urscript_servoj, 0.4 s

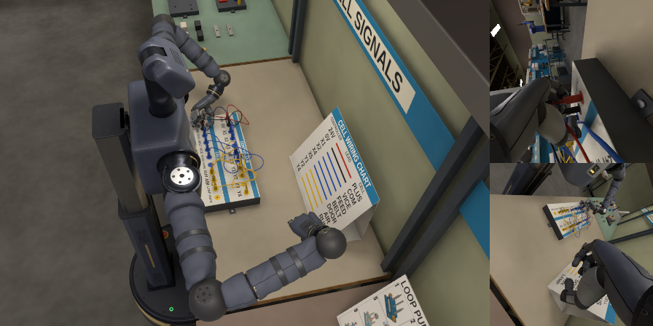R joints 84 89 -71 102 -47 94 81, 387 -391 291, 24 12 -96, -40 92 1, 13, tips 18 27 107, 18 67 107, 7 43 74, -10 40 66, -22 39 60. L joints 71 90 -116 114 -50 81 -14, 181 300 63, -2 -80 -60, 100 0 -4, 12, tips 16 -28 106, 18 -66 107, 7 -44 70, -10 -41 62, -22 -41 55. Torso joints 747. Base. Camera 96 -918 1385, 13 60 -79, 98 -20 1
servoj([1.4694, 1.5510, -1.2397, 1.7804, -0.8284, 1.6371, 1.4141]) # right
rq_move(220) # right
set_thumb([0.018, 0.027, 0.107]) # right
set_index([0.018, 0.067, 0.107]) # right
set_middle([0.007, 0.043, 0.074]) # right
set_ring([-0.010, 0.040, 0.066]) # right
set_little([-0.022, 0.039, 0.060]) # right
servoj([1.2415, 1.5701, -2.0257, 1.9918, -0.8784, 1.4164, -0.2504]) # left
rq_move(223) # left
set_thumb([0.016, -0.028, 0.106]) # left
set_index([0.018, -0.066, 0.107]) # left
set_middle([0.007, -0.044, 0.070]) # left
set_ring([-0.010, -0.041, 0.062]) # left
set_little([-0.022, -0.041, 0.055]) # left
set_torso([0.747])
set_base([0.000, 0.000, 0.0000])

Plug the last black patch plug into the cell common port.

servoj([1.4744, 1.5483, -1.2352, 1.7782, -0.8270, 1.6437, 1.4206]) # right
set_index([0.017, 0.068, 0.107]) # right
servoj([1.3420, 1.7121, -1.8896, 2.0643, -0.8301, 1.6258, -0.1336]) # left
rq_move(189) # left
set_thumb([0.016, -0.019, 0.107]) # left
set_index([0.016, -0.075, 0.107]) # left
set_middle([0.006, -0.043, 0.074]) # left
set_ring([-0.010, -0.041, 0.064]) # left
set_little([-0.022, -0.040, 0.058]) # left
set_torso([0.744])
set_base([0.000, 0.000, -0.0001])
